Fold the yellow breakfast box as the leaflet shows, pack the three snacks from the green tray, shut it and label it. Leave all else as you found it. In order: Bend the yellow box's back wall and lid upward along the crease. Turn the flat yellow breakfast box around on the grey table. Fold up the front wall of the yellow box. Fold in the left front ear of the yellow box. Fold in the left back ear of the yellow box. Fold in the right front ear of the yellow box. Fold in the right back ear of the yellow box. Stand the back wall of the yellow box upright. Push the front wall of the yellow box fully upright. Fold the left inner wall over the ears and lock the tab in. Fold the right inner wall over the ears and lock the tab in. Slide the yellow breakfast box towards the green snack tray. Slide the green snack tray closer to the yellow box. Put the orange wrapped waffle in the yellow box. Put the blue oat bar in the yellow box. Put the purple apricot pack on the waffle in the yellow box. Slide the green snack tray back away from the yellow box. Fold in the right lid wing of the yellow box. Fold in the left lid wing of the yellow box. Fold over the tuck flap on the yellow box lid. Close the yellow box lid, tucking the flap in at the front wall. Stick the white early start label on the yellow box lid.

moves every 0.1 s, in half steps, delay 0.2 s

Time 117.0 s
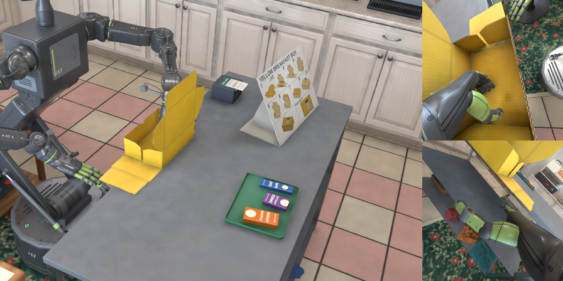C536 R400810588511599499599489496096t614537558i527643597m504653602r482645598l462623585e317726553 L479783640502593537505463593052t515487624i521419625m504420625r488419622l472417610e469718717

R552486469500498500500t500501498 Li502488501
R542470470500496500500t500501497
R519448475500492498500t500501497 Li501488501
R505430478498488496500
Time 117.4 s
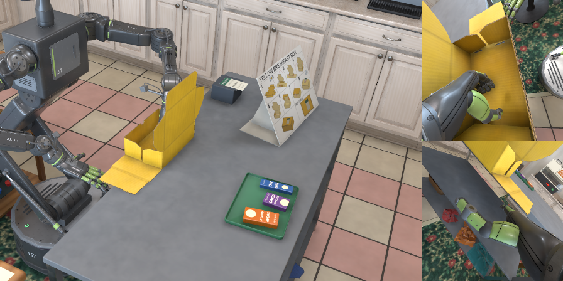C536 R409809582511599500599489497094t615539555i527643597m504653602r482645598l462623585e321727552 L479783639502593537505463593052t515487624i521419625m504420625r488419622l472417610e469718717

R505424484498484496500t501501497
R511428491500480496500t501501497
R517438489500474498500t501502497m499501499
R523446487500470500500i500502498
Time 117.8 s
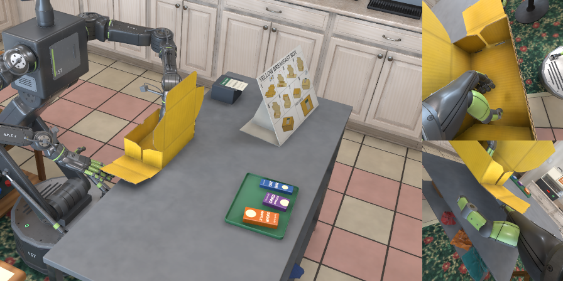C536 R411796578513599500599487505093t615540552i527643597m505653602r482645598l462623585e318720552 L479783639502593537505463593052t515487624i521420626m504420625r488419622l472417610e469718717

R529448487500466500500t500502498i499502498
R535446490500462500500t500501497i499502498m501500500
R542448494500462500500t500501498i499502498 Li501487500
R550452501500462498500
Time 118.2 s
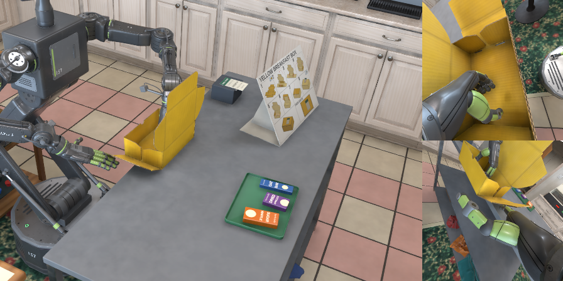C536 R416783575513599504595487529091t616543549i526643597m504654601r482645598l462623585e319718551 L479783639502593537505463593052t515487624i521420626m504420625r488419622l472417610e469718717

R556456507500462498500i501503497
R559458513500464498500t500500499i503502497
R561464523502468498500t500500499i504501498
R559472529502472496500t500499500i504504494
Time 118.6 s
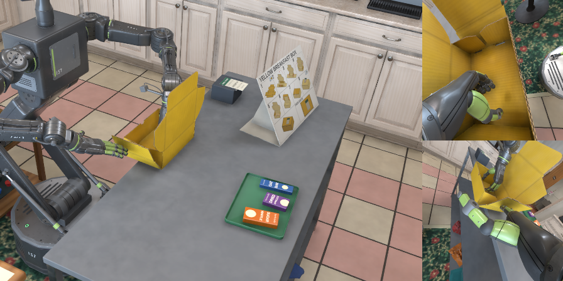C536 R426774575512599507585486551091t616543547i526644597m505654601r482645598l462623585e328723549 L479783639502593537505463593052t515487624i521420626m504420625r488419622l472417610e469718717

R537482522502482498500t500500501i502504494m499500500
Ri499504494m499501499
R500498502i498501498m499501498
Rt500500499m499502497
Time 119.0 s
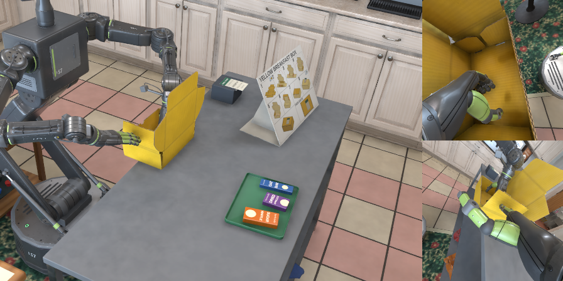C536 R437768580512599511572484567092t616543547i530645595m504653603r482645598l462623585e343728549 L479783639502593537505463593052t515487624i521420626m504420625r488419622l472417610e469718717

Rt500500499m500503497
Ri499502497m501502498
Rm502501499
R500500504t500500501m503500501
